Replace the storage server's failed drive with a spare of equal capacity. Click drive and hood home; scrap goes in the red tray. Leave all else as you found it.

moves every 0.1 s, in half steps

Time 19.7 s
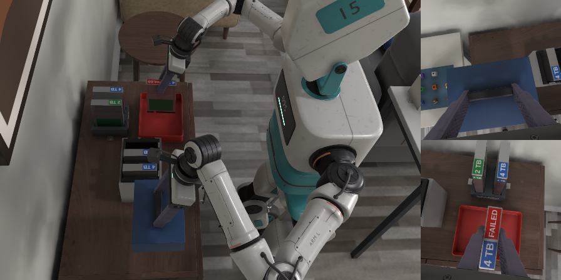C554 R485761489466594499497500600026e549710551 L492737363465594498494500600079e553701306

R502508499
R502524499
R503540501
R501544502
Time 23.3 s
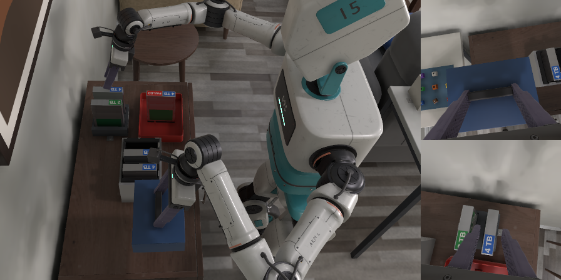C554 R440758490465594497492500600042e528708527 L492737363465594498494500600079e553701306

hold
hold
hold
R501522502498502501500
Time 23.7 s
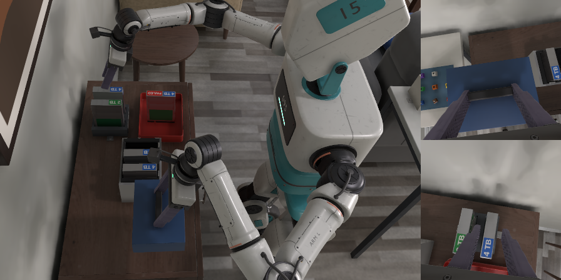C554 R439758490465594498492499600042e527708527 L492737363465594498494500600079e553701306

R500542500498504501500
R500554500
R502556499
R500550500
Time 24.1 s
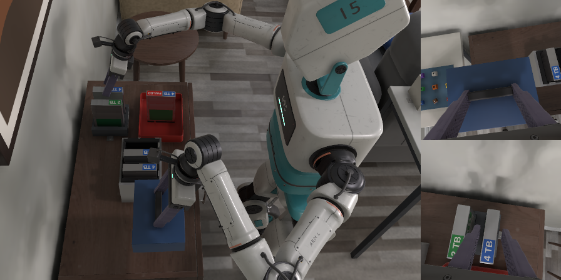C554 R439767490464593498494500600042e528713528 L492737363465594498494500600079e553701306

R500540500
R502522499
hold
R500498500
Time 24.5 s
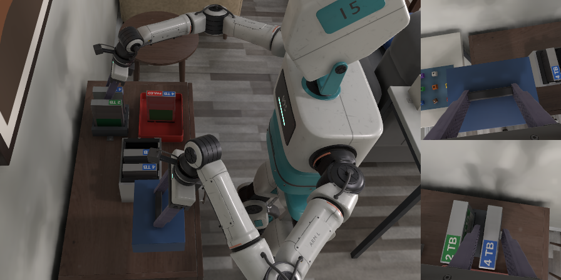C554 R439774490464593498494500600042e529715528 L492737363465594498494500600079e553701306

R500498500500500500460
R500500500500500500460
R500500500500500500460
hold
R500500500500500500469
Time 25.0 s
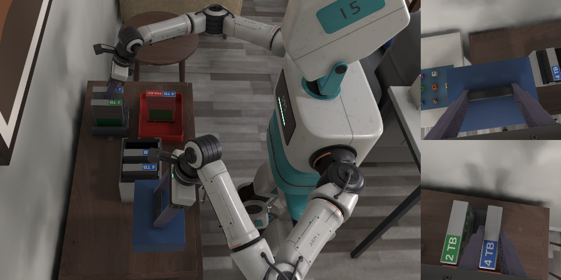C554 R439774490464593498494500600025e529715528 L492737363465594498494500600079e553701306

hold
hold
hold
R500480500
R501460502
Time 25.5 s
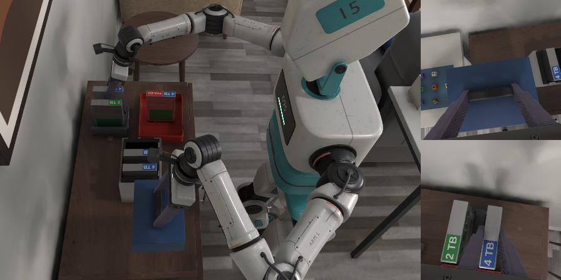C554 R439773490465594498494500600026e529715528 L492737363465594498494500600079e553701306

R500432500
R503416498
R501402497
R501396497
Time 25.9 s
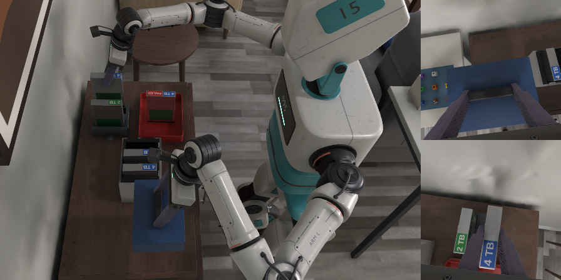C554 R439757490465594498494500600026e528708527 L492737363465594498494500600079e553701306

R504392495
R507396489
R522410466
R535428445
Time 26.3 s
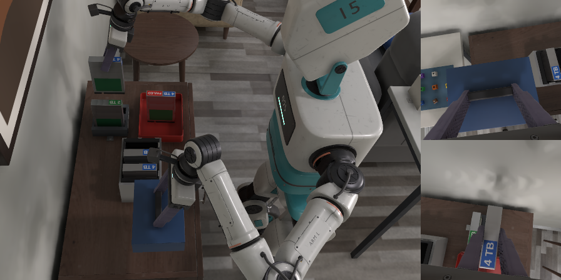C554 R443734485465593498494500600026e526698524 L492737363465594498494500600079e553701306

R547458426
R554484415
R556496414
R555498412
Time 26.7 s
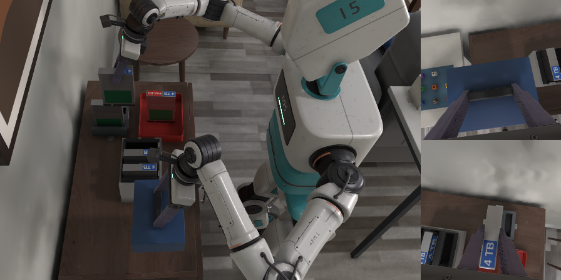C554 R452731469464593498494500600026e525696521 L492737363465594498494500600079e553701306

R557498411
R557496411
R558496413
R555502416
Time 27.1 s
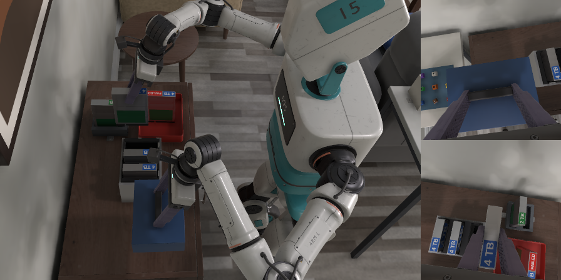C554 R466731447464593498494500600026e522695513 L492737363465594498494500600079e553701306

R547524430
R534546447
R518548471
R507536491
